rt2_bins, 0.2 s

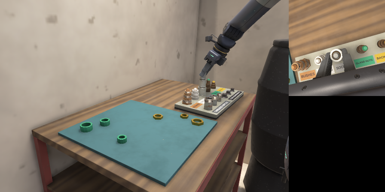R 540 -319 952, 49 -2 -87, -5 -100 0, 26. Base. Camera 204 628 1168, 55 -77 -32, -81 -59 0

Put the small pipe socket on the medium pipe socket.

0 128 128 128 128 128 128 128 128 128 128
